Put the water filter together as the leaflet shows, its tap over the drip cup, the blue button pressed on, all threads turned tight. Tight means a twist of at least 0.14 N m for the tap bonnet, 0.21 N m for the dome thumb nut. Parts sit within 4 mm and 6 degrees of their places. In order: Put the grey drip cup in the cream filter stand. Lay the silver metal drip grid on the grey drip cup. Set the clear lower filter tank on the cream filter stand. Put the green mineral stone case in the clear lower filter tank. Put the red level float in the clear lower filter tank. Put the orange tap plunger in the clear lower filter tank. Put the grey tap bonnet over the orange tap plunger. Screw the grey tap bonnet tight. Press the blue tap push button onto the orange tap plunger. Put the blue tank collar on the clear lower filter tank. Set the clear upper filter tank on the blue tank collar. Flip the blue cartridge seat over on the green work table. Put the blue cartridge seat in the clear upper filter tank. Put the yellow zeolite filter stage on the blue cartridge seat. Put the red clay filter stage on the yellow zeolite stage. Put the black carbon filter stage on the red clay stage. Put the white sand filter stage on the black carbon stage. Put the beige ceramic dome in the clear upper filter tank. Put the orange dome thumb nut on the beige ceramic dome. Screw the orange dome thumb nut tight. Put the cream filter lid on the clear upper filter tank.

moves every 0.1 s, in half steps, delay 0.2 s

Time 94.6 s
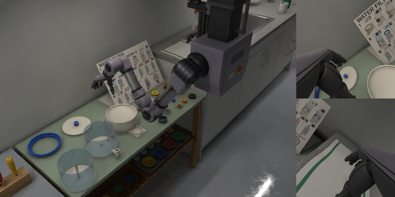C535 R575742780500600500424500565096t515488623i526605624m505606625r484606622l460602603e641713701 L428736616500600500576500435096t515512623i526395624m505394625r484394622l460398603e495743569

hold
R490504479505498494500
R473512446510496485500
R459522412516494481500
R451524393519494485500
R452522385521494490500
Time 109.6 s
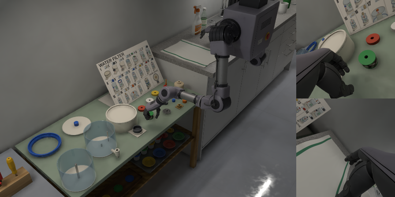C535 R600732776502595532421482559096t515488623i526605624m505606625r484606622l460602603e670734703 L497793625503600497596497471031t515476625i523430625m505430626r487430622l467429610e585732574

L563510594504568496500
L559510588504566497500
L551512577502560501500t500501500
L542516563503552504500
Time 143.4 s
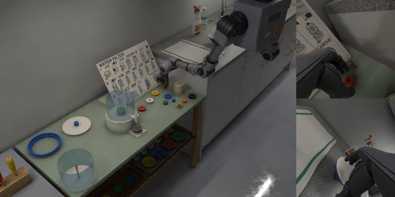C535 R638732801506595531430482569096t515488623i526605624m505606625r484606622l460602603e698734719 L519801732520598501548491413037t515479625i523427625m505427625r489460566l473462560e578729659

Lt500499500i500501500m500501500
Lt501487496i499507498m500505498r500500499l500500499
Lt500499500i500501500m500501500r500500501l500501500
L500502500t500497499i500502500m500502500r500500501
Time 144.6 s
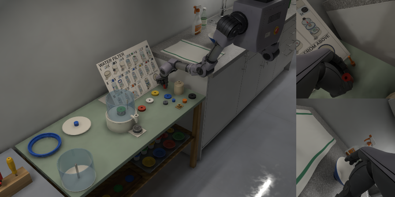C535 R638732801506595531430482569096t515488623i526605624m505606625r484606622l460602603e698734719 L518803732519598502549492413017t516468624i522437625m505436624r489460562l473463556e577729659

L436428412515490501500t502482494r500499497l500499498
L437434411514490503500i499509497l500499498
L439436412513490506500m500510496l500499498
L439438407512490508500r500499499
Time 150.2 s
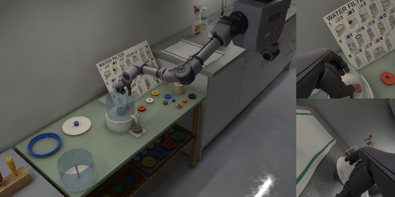C535 R638732801506595531430482569096t515488623i526605624m505606625r484606622l460602603e698734719 L455758641515599508576494435032t515477624i523430625m505430625r489460565l473462559e538694586

L557484579506540496500
L574494597506552496500
L582504599505556498500
L584516596503558499500
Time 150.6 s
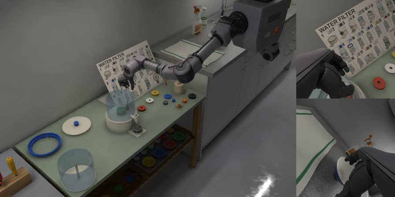C535 R638732801506595531430482569096t515488623i526605624m505606625r484606622l460602603e698734719 L462752650517598508564495423032t515477624i523430625m505429626r489460566l473462559e537692585

L586524592500558500500
L588528593499556502500
L590528594500556504500
L589526591502554505500
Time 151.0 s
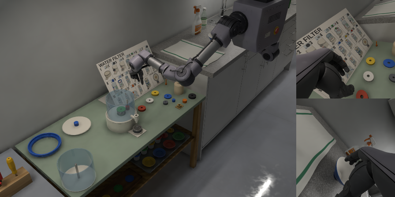C535 R638732801506595531430482569096t515488623i526605624m505606625r484606622l460602603e698734719 L479755670520598502527497404032t515477624i523430625m505430626r489460566l473462559e540705597

L591526592504554506500
L591526587504552509500
L592528588508554511500
L590528585508558511500
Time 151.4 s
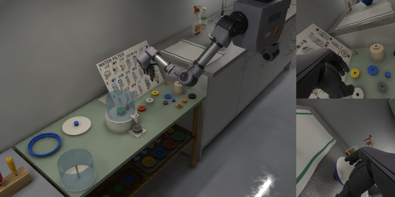C535 R638732801506595531430482569096t515488623i526605624m505606625r484606622l460602603e698734719 L497761688515599496489498401032t515477624i523430625m505430626r489460566l473462559e547719615

L590530585507562513500
L579528575505560512500
L565524559504552509500
L547522541504540504500
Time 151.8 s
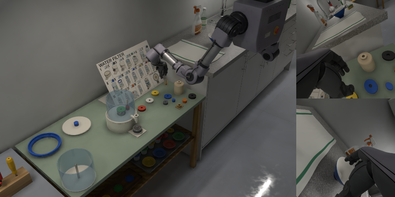C535 R638732801506595531430482569096t515488623i526605624m505606625r484606622l460602603e697734719 L516767706505600497450500414032t515477624i523429625m505430626r489460566l473462559e560728637

L533520528503526504500
L516514512502514501500
L504506504
L498500499500500500500
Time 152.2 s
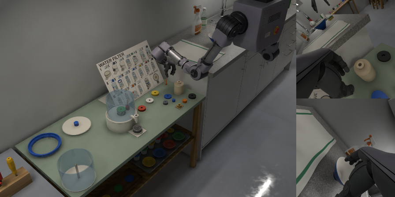C535 R638732801506595531430482569096t515488623i526605624m505606625r484606622l460602603e698734719 L527771716500600500427500432032t515477624i523429625m505430626r489460566l473462559e567729651

hold
B501501499
B509502491
B524504478
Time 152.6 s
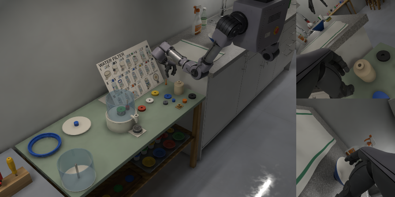C535 R638732801506595531430482569096t515488623i526605624m505606625r484606622l460602603e698734719 L527772716500600500425500434032t515477624i523429625m505430626r489460566l473462559e568729652

B539506465
L495496511 B545507459
B540507463
B527505475
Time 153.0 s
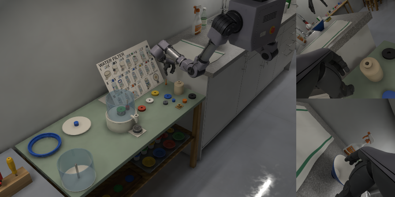C535 R639732806507595531434482573096t515488623i526605624m505606625r484606622l460602603e694734721 L524772728500600500422500438032t515477624i523429625m505430626r489460566l473462559e561729661

hold
hold
hold
hold
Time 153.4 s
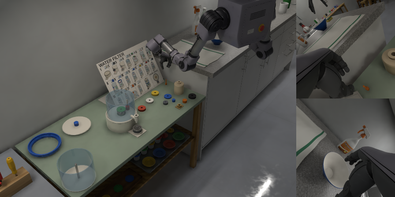C535 R640732815510595530439481577096t515488623i526605624m505606625r484606622l460602603e689734725 L520772746500600500417500444032t515477624i523429625m505430626r489460566l473462559e551728676

hold
hold
hold
L501530498t500498501i500501501m500503500
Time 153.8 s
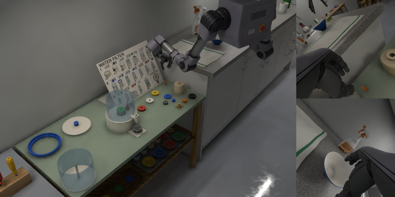C535 R641732814510595530439482577096t515488623i526605624m505606625r484606622l460602603e690734725 L520772745500600500417500444032t515477624i523429625m505430626r489460566l473462559e552729675

L502562496498498499500t500499500i500499500m500502499
L504580497t500492498i500503499m500505498r500500499l500500499
L502572501502500501500t500499500i500502500m500501500r500500501l500500501
L499560502t500494499i500504500m500503500r500500499l500500499
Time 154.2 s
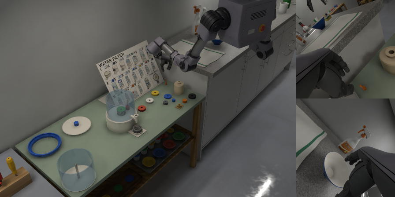C535 R641732814510595530439482577096t515488623i526605624m505606625r484606622l460602603e690734725 L520778744501600499418500443030t515476625i523430625m505431625r489460566l473462559e552729675

L500546500t501489498i500506499m500505499r500500497l500500498
L500524500t500502500i500499500m500499500r500499500l500501500
L500508500i500498501r500500501l500500501
Lt499508502r500500502
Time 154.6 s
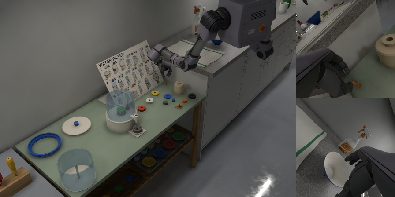C535 R641732814510595530439482577096t515488623i526605624m505606625r484606622l460602603e689734725 L521791744501600500418500443019t516469623i522434625m505435624r489460565l473462558e552728677

hold
hold
hold
hold
L502500501
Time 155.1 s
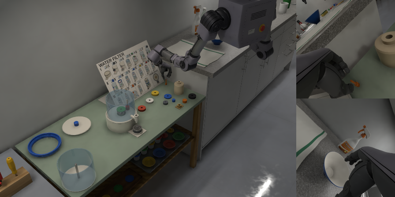C535 R641732814510595530439482577096t515488623i526605624m505606625r484606622l460602603e690734725 L521792744500600500418500443027t515474625i522432626m505433625r489460566l473462559e553728677

hold
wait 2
L501532498t500495500i500505500m500503501
L501564498t500494500i499506500m500504501
L501572498t500494500i499507500m500505500
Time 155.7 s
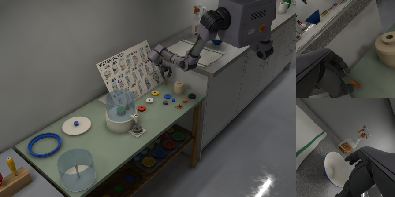C535 R641732814510595530439482577096t515488623i526605624m505606625r484606622l460602603e690734725 L521792744500600500418500443027t515474625i522432626m505433625r489460566l473462559e553728677

L500556500t500495500i499507500m500506500
L500532500t500495500i499507500m500506500
Lt500495500i499507500m500506500
Lt500495500i499507500m500506500
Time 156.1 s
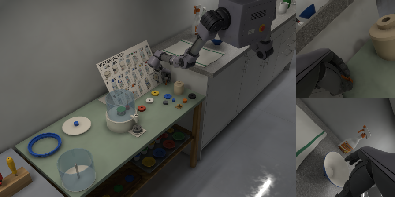C535 R641732814510595530439482577096t515488623i526605624m505606625r484606622l460602603e689734725 L521805744501600500418500443014t515468625i522440626m505438626r489460566l473462559e551726681

Lt500498499i500503499m500502499
Lt501493498i500504498m500503498r500500499l500500499
Lt501489496i500505497m500504497r500500497l500500497
Lt502487496i500502498
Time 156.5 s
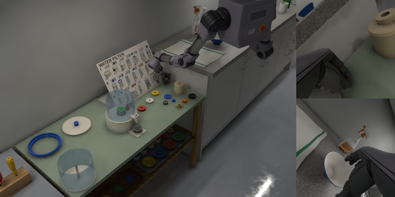C535 R641732814510595530439482577096t515488623i526605624m505606625r484606622l460602603e690734725 L521806744500600500418500443006t515465625i521445627m505443626r489460566l473462559e550726682

Lt501490497m500503499r500500497
Lr500500497l500500498
Li500505498m500505498l500500498
Lr500500497l500500498
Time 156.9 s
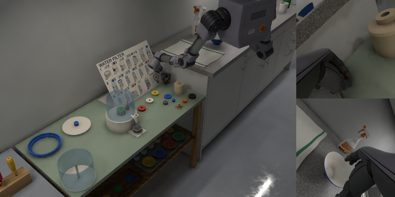C535 R641732814510595530439482577096t515488623i526605624m505606625r484606622l460602603e690734725 L521806744500600500418500443005t515463624i521445626m505442625r489460563l473462556e550726682

Ll500499498
L500494500r500499497l500499498
L500464500t501491497l500499498
L501434498r500499498l500499498
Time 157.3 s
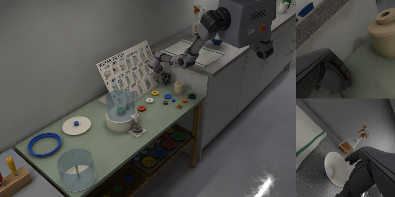C535 R641732814510595530439482577096t515488623i526605624m505606625r484606622l460602603e690734725 L521806744500600500418500443005t515464624i521446625m505442626r489460559l473462554e550726682

L501428498t501490497m500506497r500499498
L500440500t501489497i500506498l500499499
L499464502r500499499
hold
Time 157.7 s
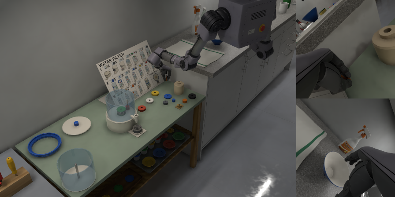C535 R641732814510595530439482577096t515488623i526605624m505606625r484606622l460602603e690734725 L521795744500600500418500443005t515463624i521445626m505442626r488458557l472461552e553728677

Lr500499500
L500500500500502500500
hold
hold
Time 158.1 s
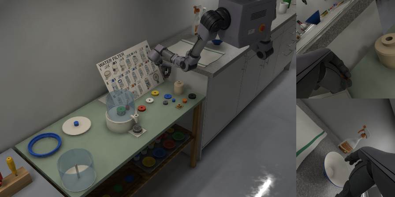C535 R641732814510595530439482577096t515488623i526605624m505606625r484606622l460602603e690734725 L521791744500600500418500443004t515463624i521446626m505442625r488457556l472460551e553728677

L500502500 B499500501
B495500509
B487499524
B478497541
B470496556
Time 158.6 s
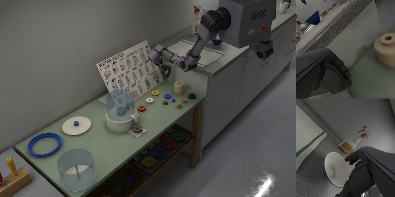C535 R640732814509595530439482577096t515488623i526605624m505606625r484606622l460602603e690734725 L521791743500600500418500443004t515463624i521446626m505442625r488457556l472460551e553728676

B465496565
B462495571
B462495570
B464495567
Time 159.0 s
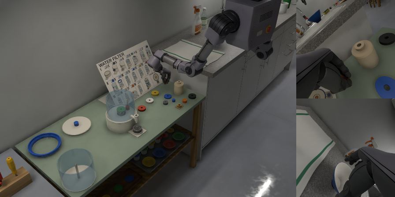C535 R627732805505595531428482567096t515488623i526605624m505606625r484606622l460602603e689734725 L519791718500600500427500432004t515463624i521446626m505442625r488457556l472460551e561728656

B470496555
B478497542
B487499525
hold
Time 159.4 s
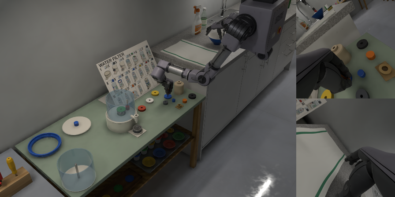C535 R613732791499595532417482552096t515488623i526605624m505606625r484606622l460602603e688734724 L523791685500600500441500419004t515463624i521446626m505442625r488457556l472460551e576728633

hold
hold
hold
hold
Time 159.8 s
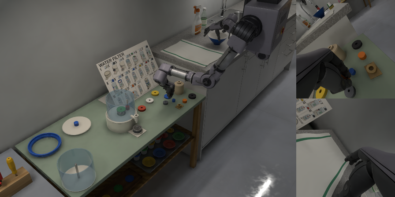C535 R609732788498595532415482549096t515488623i526605624m505606625r484606622l460602603e688734724 L525791678500600500444500417004t515463624i521446626m505442625r488457556l472460551e580728628

hold
hold
L491488482501494498500
L477478462501486498500
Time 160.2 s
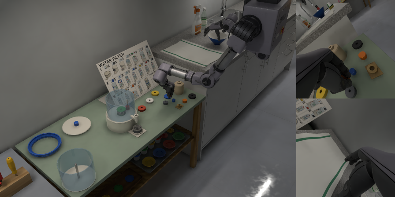C535 R609732788498595532415482549096t515488623i526605624m505606625r484606622l460602603e688734724 L525791678500600500444500417004t515463624i521446626m505442625r488457556l472460551e580728628

L459472430500476496500
L446470411501470494500
L437468397499470493500
L435468396498474495500
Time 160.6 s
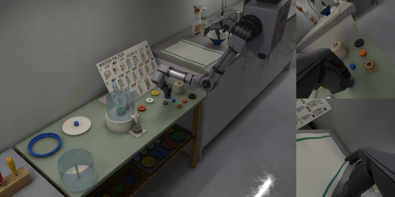C535 R610732788498595532415482549096t515488623i526605624m505606625r484606622l460602603e688734724 L519787669502600500455501411004t515463624i521445626m505442625r488457556l472460551e578729620

L436468399497478496500
L439472398499478497500
L441472395501474498500
L444474392503470499500
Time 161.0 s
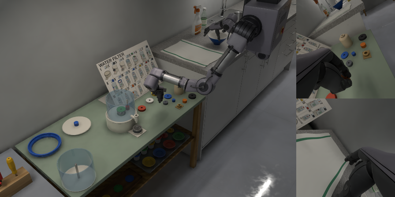C535 R609732788497595531415482549096t515488623i526605624m505606625r484606622l460602603e688734724 L506780648506600500471501404004t515463624i521445626m505442625r488457556l472460551e570724602

L447472391503464499500
L444470392504460502500
L435468403502456505500
L426472419497456505500
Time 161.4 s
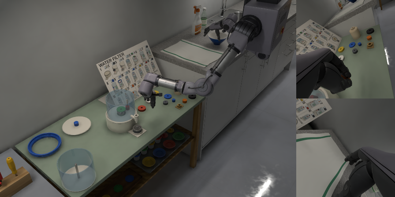C535 R610732788497595531415482549096t515488623i526605624m505606625r484606622l460602603e688734724 L494774626506600503494503400004t515463624i521445626m505442625r488457556l472460551e564715585

L423482439494460504500
L426490456491468504500
L444502477492478503500
L461510489492486503500
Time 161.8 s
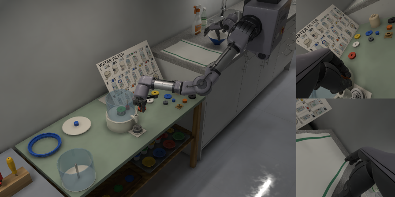C535 R609732788498595532415482549096t515488623i526605624m505606625r484606622l460602603e688734724 L479769610503600502524502403004t515463624i521446626m505442625r488457556l472460551e560707576

L480510499495494502500
L493506501497498501500
L500502500
hold
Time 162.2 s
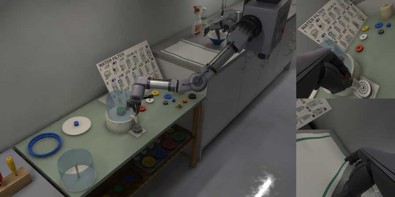C535 R609732788498595532415482549096t515488623i526605624m505606625r484606622l460602603e688734724 L472771608501600498532498405004t515463624i521445626m505442625r488457556l472460551e555706582

hold
hold
L499500502
hold
hold
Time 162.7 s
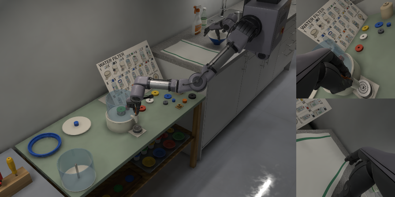C535 R609732788498595532415482549096t515488623i526605624m505606625r484606622l460602603e688734724 L472771607501600498532498405004t515463624i521445626m505442625r488457556l472460551e555706582

hold
L500508500503500504500
L502514501506500505500
L503518499506500505500
L501514498
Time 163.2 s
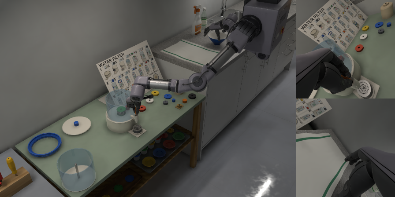C535 R609732788498595532415482549096t515488623i526605624m505606625r484606622l460602603e688734724 L472771608500600499532499405004t515463624i521445626m505442625r488457556l472460551e555706582

L500508500
hold
hold
L500502500t500492497i500504498m500505498
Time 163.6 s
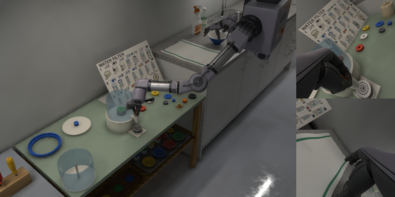C535 R609732788498595532415482549096t515488623i526605624m505606625r484606622l460602603e688734724 L472774608498600501532502405004t515463624i521446626m505442625r488457556l472460551e556707582

Lt500497499i500501499m500502499
L500502500t500501500i500499500m500499500
hold
L500500500t500501500i500499500m500499500
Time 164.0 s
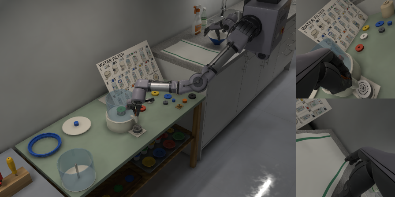C535 R609732788498595532415482549096t515488623i526605624m505606625r484606622l460602603e688734724 L472774608498600501532502405005t515464624i521445625m505442625r488457556l472460551e556707582

L500496500t500501500i500499500m500499500
L500494500t500503500i500497500m500497500
L500490500t500506500i501491500m500493500r500501503l500501502
L500478500t500507500i501490500m500493500r500501505l500502505
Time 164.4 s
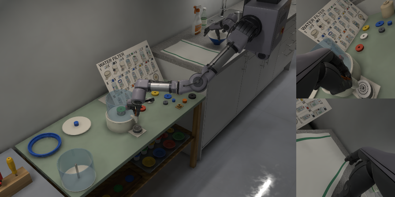C535 R609732788498595532415482549096t515488623i526605624m505606625r484606622l460602603e688734724 L472774608498600501532502405009t515465625i521444625m505440626r488457556l472460551e556707582

L500466500t500504500i501493500m500496500r500501505l501502506
L498462499r500501505l500501505
L499466502r500501505l500500503
L500480500r500501504l500500502
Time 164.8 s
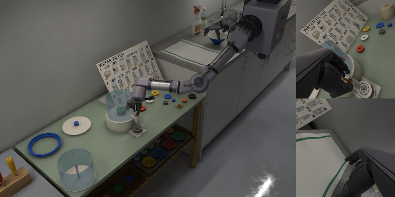C535 R610732788498595532415482549096t515488623i526605624m505606625r484606622l460602603e688734724 L472770608498600501532502405023t515472625i522434625m505434626r488458560l473462556e557706579

L500492500r500501503
hold
hold
L500486500t500503500i500497500m500498500
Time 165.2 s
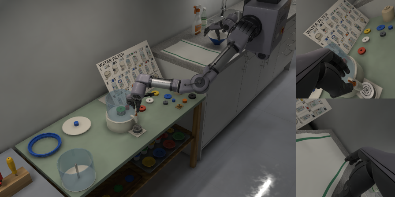C535 R610732788498595532415482549096t515488623i526605624m505606625r484606622l460602603e688734724 L472765608498600501532502405023t515472625i522434625m505434626r489460566l473462559e557705577

L503474504t500507500i501494500m500494500
L518476513501498498500t500510500i501491500m500491500
L537490529504498496500t500511500i501490500m500489500
L559512556506498492500t500511500i501489500m500489500
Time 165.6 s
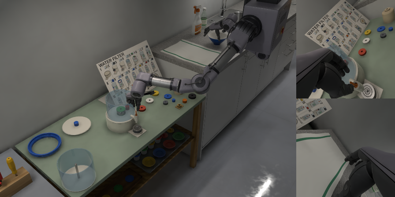C535 R609732788498595532415482549096t515488623i526605624m505606625r484606622l460602603e688734724 L472762608498600501532502405031t515476625i523430625m505430626r489460566l473462559e558704575

L571528578506500492500t500509500i501491500m500491500
L573540592505498494500
L564546596503498495500i500498500
L555550601501496498500
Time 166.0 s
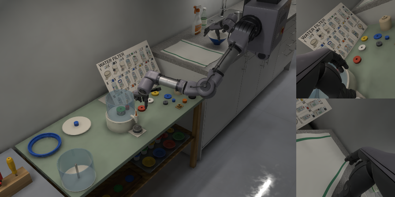C535 R609732788498595532415482549096t515488623i526605624m505606625r484606622l460602603e688734724 L484765621503600505534503406056t514489625i524417626m505417626r489460566l473462559e565708571

L549550603500496500500
L551550604499494502500
L550548601501494503500
L552550602501494503500
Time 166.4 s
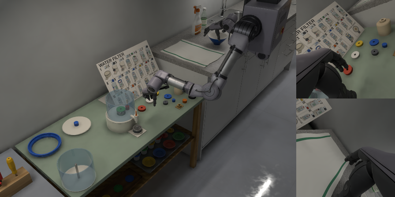C535 R609732788498595532415482549096t515488623i526605624m505606625r484606622l460602603e688734724 L496775641504600505536503407059t514490625i524416625m505416626r489460566l473462559e574721583

L553552600499492502500
L552554602497490501500
L551556599495488502500
L546552592494490504500
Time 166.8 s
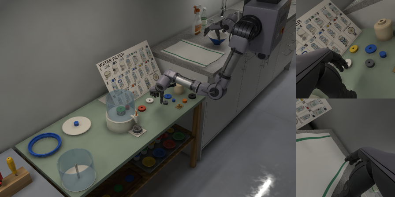C535 R609732788498595532415482549096t515488623i526605624m505606625r484606622l460602603e688734724 L507785662502600505542504409059t514490625i524416625m505416626r489460566l473462559e586731602

L540548578494490504500
L531544555495494502500
L518538531495498502500
L507522513
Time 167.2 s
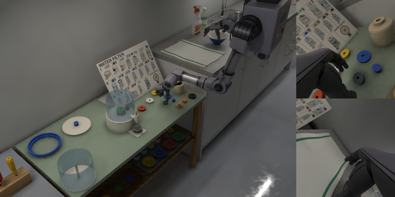C535 R610732788498595532415482549096t515488623i526605624m505606625r484606622l460602603e688734724 L516796680501600501548501412059t514490625i524416625m505416626r489460566l473462559e597735622

L502508505
hold
hold
hold
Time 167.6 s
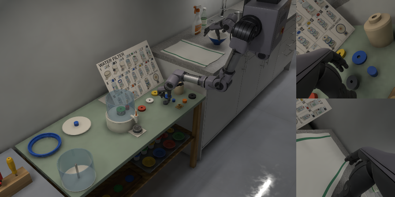C535 R609732788498595532415482549096t515488623i526605624m505606625r484606622l460602603e688734724 L518800682500600500548500412059t514490625i524416625m505416626r489460566l473462559e598734627

hold
L499500497
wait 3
L500516500t501498500i500502500m500502500
L500532500t501495500i500505500m500506500
